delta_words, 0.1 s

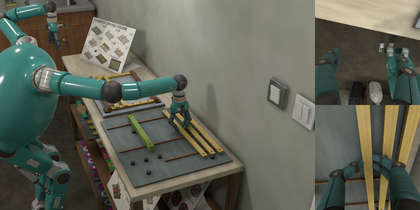R 105 928 1468, 4 100 2, 92 -4 38, 16, tips 0 -16 145, 12 16 146, -12 17 146. L -631 767 2163, 0 100 0, 51 0 -86, 126, tips 0 75 145, 12 -74 147, -12 -74 147. Base. Camera 958, 0 48 88, 100 0 0

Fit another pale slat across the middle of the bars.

R up 13 close 15t500526487i500479491m500479491 B500500500
